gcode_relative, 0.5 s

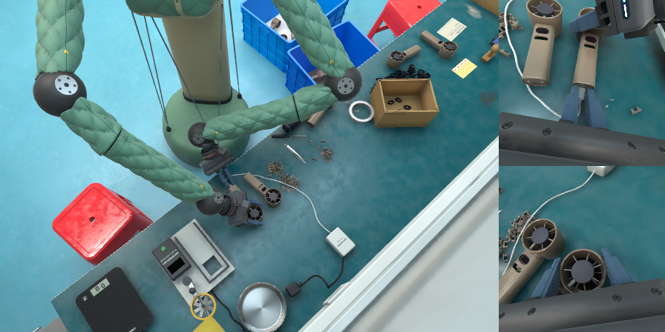R 740 356 37, -6 73 -68, 99 12 4, 59. L 630 242 19, 59 51 -62, 65 -76 0, 11. Camera 1084 362 1221, -40 -4 -91, -8 100 -1

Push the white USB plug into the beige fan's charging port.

T1 G91 G1 X-0.2 Y0.2 Z-0.4 A0.3 B0.0 C0.0 S75.2
T2 G91 G1 X-0.1 Y-0.5 Z0.8 A0.0 B0.0 C0.0 S47.9
